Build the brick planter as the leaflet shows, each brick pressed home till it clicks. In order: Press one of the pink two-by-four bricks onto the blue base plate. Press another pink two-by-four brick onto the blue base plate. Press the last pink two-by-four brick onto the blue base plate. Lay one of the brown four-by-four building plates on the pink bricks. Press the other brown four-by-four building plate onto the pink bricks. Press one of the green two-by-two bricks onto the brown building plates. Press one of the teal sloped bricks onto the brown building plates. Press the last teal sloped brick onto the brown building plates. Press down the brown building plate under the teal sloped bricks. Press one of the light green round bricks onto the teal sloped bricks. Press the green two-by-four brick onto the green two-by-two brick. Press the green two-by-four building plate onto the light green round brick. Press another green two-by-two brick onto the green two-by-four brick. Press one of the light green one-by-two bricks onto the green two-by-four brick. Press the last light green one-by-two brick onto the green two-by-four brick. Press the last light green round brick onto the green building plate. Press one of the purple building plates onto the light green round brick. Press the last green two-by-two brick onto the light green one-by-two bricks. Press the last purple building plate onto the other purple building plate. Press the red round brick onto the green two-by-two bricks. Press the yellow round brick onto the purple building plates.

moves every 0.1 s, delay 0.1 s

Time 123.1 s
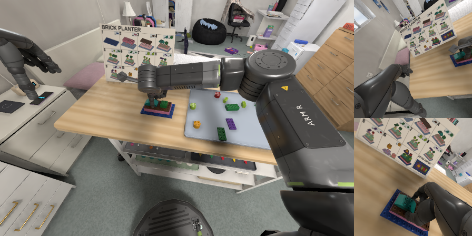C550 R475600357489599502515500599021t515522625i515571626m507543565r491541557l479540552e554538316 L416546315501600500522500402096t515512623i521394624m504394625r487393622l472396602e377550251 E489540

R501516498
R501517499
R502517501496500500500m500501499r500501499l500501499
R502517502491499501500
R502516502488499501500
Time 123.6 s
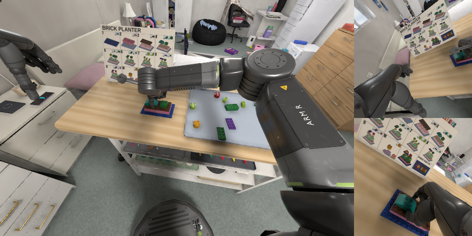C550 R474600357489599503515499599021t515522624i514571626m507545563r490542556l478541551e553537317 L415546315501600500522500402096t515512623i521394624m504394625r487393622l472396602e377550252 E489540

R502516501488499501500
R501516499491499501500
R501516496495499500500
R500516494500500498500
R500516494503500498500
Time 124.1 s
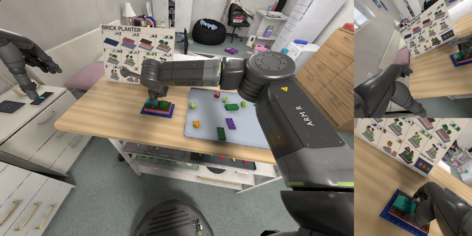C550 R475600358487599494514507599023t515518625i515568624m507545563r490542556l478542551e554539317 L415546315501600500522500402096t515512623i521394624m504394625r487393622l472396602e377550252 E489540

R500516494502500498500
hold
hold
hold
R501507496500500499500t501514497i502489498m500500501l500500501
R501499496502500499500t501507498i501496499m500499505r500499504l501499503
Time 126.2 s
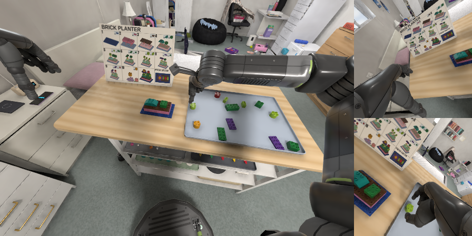C550 R520588355492600501500499600025t515519624i515574625m507543574r490540566l479539560e599532303 L416546315501600500522500402096t515512623i521394624m504394625r487393622l472396602e377549251 E489540

R561500496500494498500
R561500496500495498500
R560501496500495498500
R560502496500494499500e532515459
R561503496499494499500e528514459
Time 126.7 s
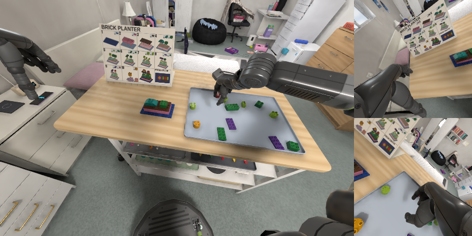C551 R550588353494600501490498599025t515519624i515574625m507543574r490540566l479539560e622540284 L416546315501600500522500402096t515512623i521394624m504394625r487393622l472396602e377549251 E489540

R561503495500495499500
R560503495500495498500
R560503496500494498500
R561504496500494498500
R560505496500494499500
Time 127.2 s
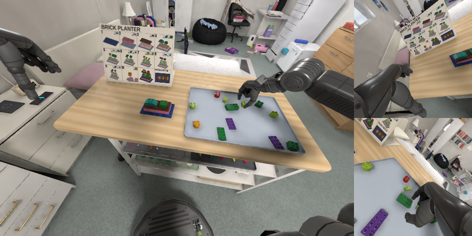C551 R581590352496600500480499598025t515519624i515574625m507543574r490540566l479539560e633548264 L416546315501600500522500402096t515512623i521394624m504394625r487393622l472396602e377549251 E489540

R560505495500495499500
R560506495500495498500
R559507496500494498500
R552508496500495498500
R543508497500496498500
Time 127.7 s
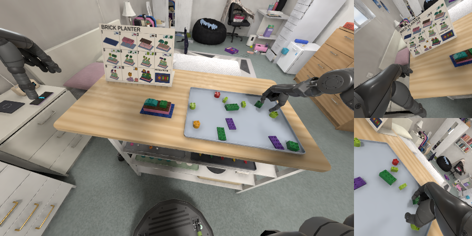C551 R611594351498600500471500596025t515519624i515574625m507543574r490540566l479539560e637552253 L415546315501600500522500402096t515512623i521394624m504394625r487393622l472396602e377550251 E489540

R530508497500497498500
R520508498500498499500
R509504498
hold
hold
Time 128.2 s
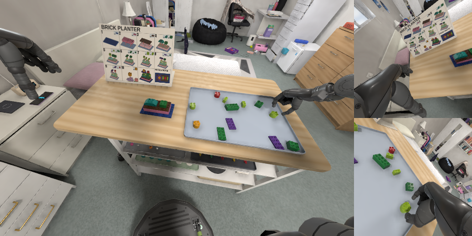C551 R625598351500600500467500594025t515519624i515574625m507543574r490540566l479539560e637553252 L415546315500600500522500402096t515512623i521394624m504394625r487393622l472396602e377550251 E489540

hold
hold
hold
R497498499
hold
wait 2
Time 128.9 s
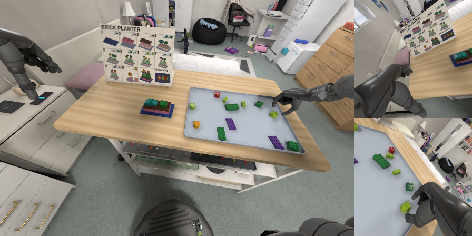C551 R625598351500600500467500594025t515519624i515574625m507543574r490540566l479539560e637553251 L415546315500600500522500402096t515512623i521394624m504394625r487393622l472396602e377550251 E489540

R498505499500499500500
R498511499
R498515499
R499515499
R499511499
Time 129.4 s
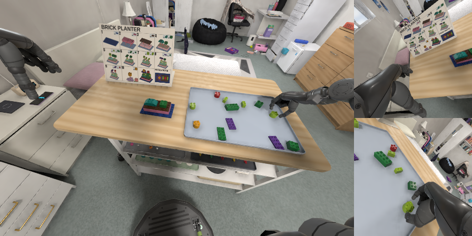C551 R624603351500600500466500594025t515519624i515574625m507543574r490540566l479539560e637553252 L415546315500600500522500402096t515512623i521394624m504394625r487393622l472396602e377550251 E489540

R500507499
hold
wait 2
Rt500504500i500496500
hold
Rt500504500i500496500
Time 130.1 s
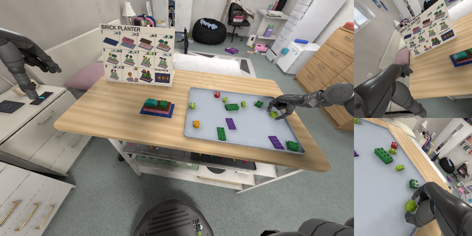C551 R624606351500600500466500594024t515520624i515574625m507543574r490540566l479539560e637553252 L415546315500600500522500402096t515512623i521394624m504394625r487393622l472396602e377550251 E489540

Rt500504500i500496500
Ri500496500
Rt500503500i500496500
Rt500499500i500499500
Rt501513497i502487497m500500499r500500499l500501499
Rt502527491i504474491m500500497r500500497l500500497
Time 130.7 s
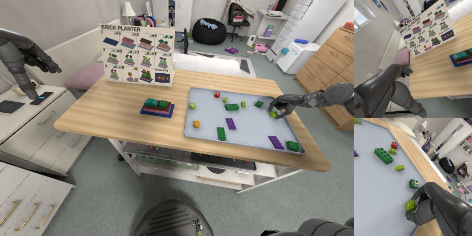C551 R624606351500600500466500594017t515524624i515569625m507543574r490540566l479539560e637553252 L415546315500600500522500402096t515512623i521394624m504394625r487393622l472396602e377550251 E489540

Rt504537485i506466484
Rm500500497r500500497l501500497
Rt504536485i506465484m500500497r500500497l501501497
Rm500500497r500500497
Rm500500497r500500497l500500498
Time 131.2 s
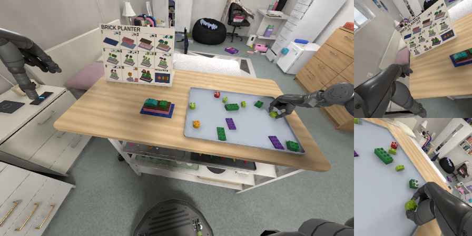C551 R624606351500600500466500594013t515527624i515566625m507543569r490540562l479540555e637553252 L415546315500600500522500402096t515512623i521394624m504394625r487393622l472396602e377550251 E489540

Rm500500497r500500497l500500498
R499498499
R499494499m500500497r500501498l500501498
R498490499
R493485499501497500500
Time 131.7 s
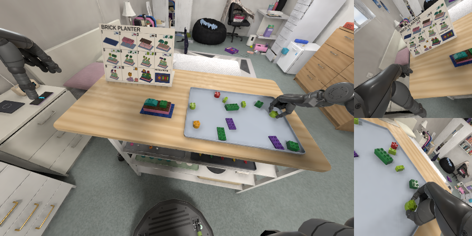C551 R624605351500600500466500594013t515527624i516566625m507544565r491540558l479540552e637553252 L415546315500600500522500402096t515512623i521394624m504394625r487393622l472396602e377550251 E489540

R486483499500494500500m500501498r499501499l500501499
R472481501500490500500
R458481502500487500500
R448483503500484500500m500501500r500501499
R443485502500483500500
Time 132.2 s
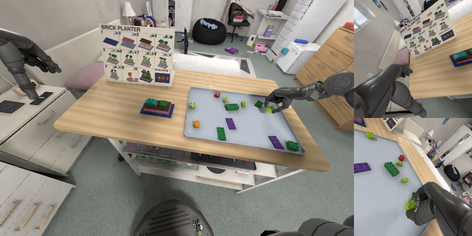C551 R612597351500600500453500588014t515527624i516566625m507545563r490541557l478541551e636552254 L415546315500600500522500402096t515512623i521394624m504394625r487393622l472396602e377550251 E489540

R440487503500482500500
R439489502500482500500
R439490503500482500500
R440491502500483500500e489489531
R440492502500483500500
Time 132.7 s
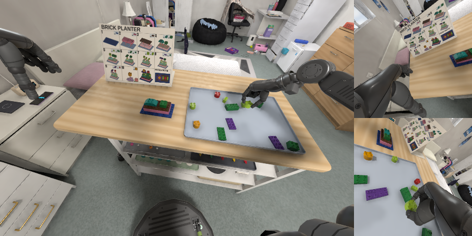C551 R583592353500600500428500570014t515527624i516566625m507545563r490542556l478541551e633549265 L416546315500600500522500402096t515512623i521394624m504394625r487393622l472396602e377550251 E489540

R439492503500482501500
R439494503500482501500
R439494503500482500500
R439495502500483500500e473488537
R439495503501483500500
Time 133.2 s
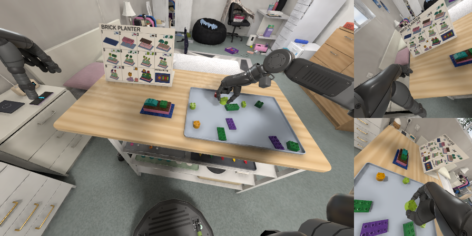C551 R553589354501600499411501545014t515527624i516566625m507545563r490542556l478541551e624544282 L416546315500600500522500402096t515512623i521394624m504394625r487393622l472396602e377549251 E489540

R440495503501483501500
R440496502500482501500
R441497502500483501500
R440497503500483500500e455497534
R440497503500483500500e451497532
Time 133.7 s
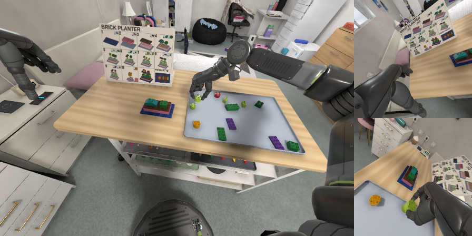C551 R523588355500600500401500516014t515527624i516566625m507545563r490542556l478541551e606541300 L416546315500600500522500402096t515512623i521394624m504394625r487393622l472396602e377549251 E489540

R440497503501482500500e447497529
R440498502501483501500
R440499502501483501500
R440501502500483500500
R442502503500483500500e431506515
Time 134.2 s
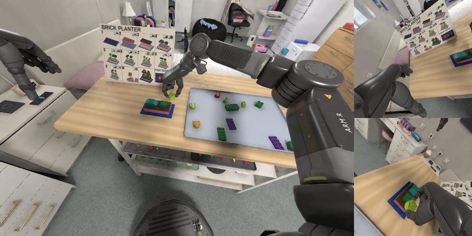C550 R493588356500600500401500486014t515527624i516566625m507545563r490542556l478541551e580541313 L416546315501600500522500402096t515512623i521394624m504394625r487393622l472396602e377550251 E489540

R448503502500485500500e435505508
R457503502501487501500e442506503
R470504501501490501500
R481506500501493500500
R492504499
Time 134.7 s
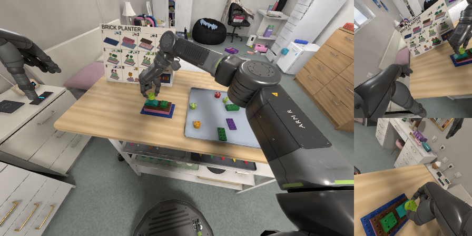C551 R471590357500600500407500464014t515527624i516566625m507545563r490542556l478541551e551544316 L416546315501600500522500402096t515512623i521394624m504394625r487393622l472396602e378549251 E489540

R498501499
Rt505536485r500501499
hold
hold
hold
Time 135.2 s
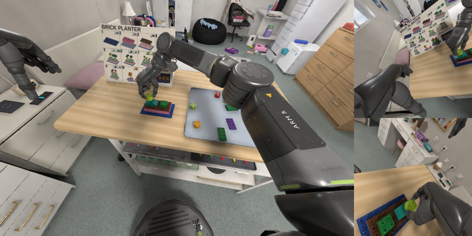C551 R470591357500600500407500463014t516527624i516566625m507545563r490543556l478541551e547545316 L416546315501600500522500402096t515512623i521394624m504394625r487393622l472396602e377549251 E489540

hold
R503499499
hold
hold
R501499499
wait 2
R503500498
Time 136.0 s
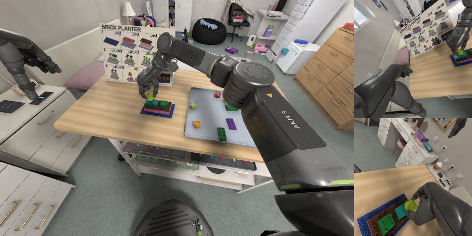C551 R470591357500600500407500463014t516527624i516566625m507545563r490543556l478541551e547545316 L416546315501600500522500402096t515512623i521394624m504394625r487393622l472396602e377549251 E489540

R504501498
hold
R502501499
R501503499
R501504499
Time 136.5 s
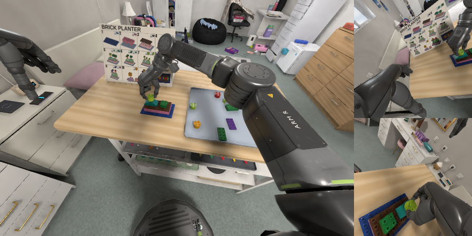C551 R471592356500600500407500463014t516527624i516566625m507545563r490543556l478541551e548545316 L416546315501600500522500402096t515512623i521394624m504394625r487393622l472396602e377549251 E489540

R502505499
R502506499
R502508499
R501510499
hold
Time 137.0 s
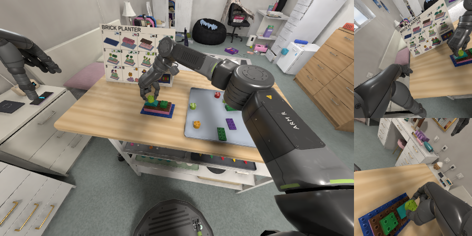C550 R471594357500600501407500463014t516527624i516566625m507545563r490543556l478541551e548547317 L416546315501600500522500402096t515512623i521394624m504394625r487393622l472396602e377550251 E489540

R501507499
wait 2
R502502499t502519494i502482494
R502497499t500501500i500499500
Rt500499500i500501500
R501497499t500498500i501501500
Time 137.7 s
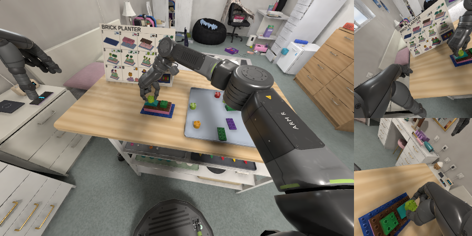C551 R471594356500600500407500463016t515526624i515568625m507545563r490543556l478541551e548547316 L416546315501600500522500402096t515512623i521394624m504394625r487393622l472396602e377550251 E489540

Rt500498500i500501500
R501496499t500498500i500502500
R501491499t500494500i500506500m500499504r500499504l500500502
R504486499t500496500i500505500m500499505l500499503
R515483499499501500500t500493500i500507500m500500506r500499503e512490500
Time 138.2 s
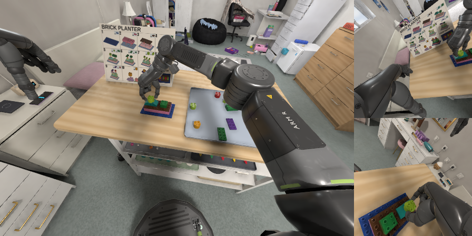C551 R471592356500600500407500463023t515521624i515573625m507545565r490542558l478541552e548546316 L416546315501600500522500402096t515512623i521394624m504394625r487393622l472396602e377549251 E489540

R529484500499502500500t500496500i500503500m499500506r500499506l501498505e526489500
R544487501499503500500m499500505l500500503
R553490501498503500500m500499504r500499505l500500503
R557494500498503500500m500499503l500500502
R558497500498503500500r500500502e545499493
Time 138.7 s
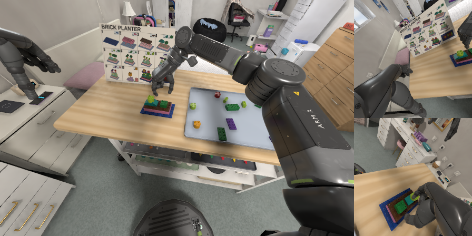C551 R489586357500600498406500466029t515516624i515577625m506544573r490541565l478540557e563542316 L416546315501600500522500402096t515512623i521394624m504394625r487393622l472396602e377549251 E489540

R557498500498504500500r500500501
R557498501498504500500l500500501
R558499501498504499500
R557500501498503499500e534502486
R556501501498503499500e530501487
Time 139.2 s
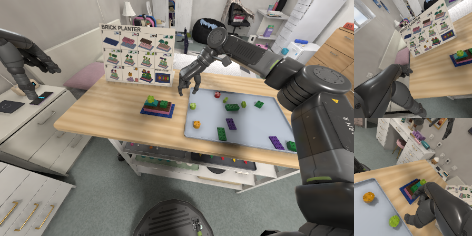C551 R517586359501600496404499473029t515516624i515577625m506543574r490540566l478540559e585543312 L416546315501600500522500402096t515512623i521394624m504394625r487393622l472396602e377549251 E489540

R557502501498503500500e529502486
R557503501498503500500e526504486
R557504501498504499500e524503485
R557505500498504499500
R556507500499503499500
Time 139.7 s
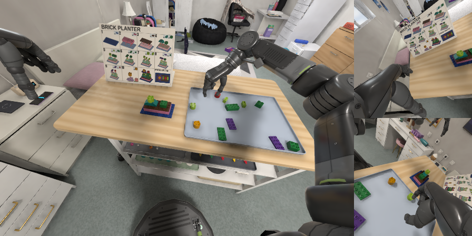C551 R545587360501600493402499479029t515516624i515577625m506543574r490540566l478540559e600544304 L416546315501600500522500402096t515512623i521394624m504394625r487393622l472396602e377549251 E489540

R555509501499503499500
R553512501498503499500
R546514501498503499500e507504495
R537516500499503499500
R523515499
